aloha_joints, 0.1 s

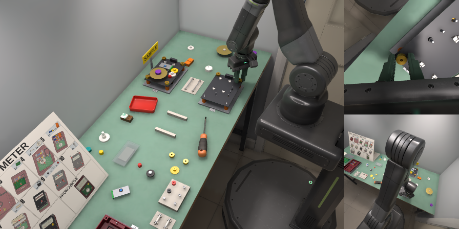R joints 2 39 124 0 17 -152, 349 -76 53, 0 0 -100, 49 87 0, 23. Torso joints 492. Base. Camera -84 889 947, 45 -51 -73, -79 -61 -5
[0.038, 0.688, 2.158, -0.003, 0.298, -2.660, 0.21, 0.492, 0.000, 0.000, 0.000]

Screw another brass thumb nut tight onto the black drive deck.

[0.039, 0.690, 2.158, -0.005, 0.297, -2.913, 0.12, 0.492, 0.000, 0.000, 0.000]
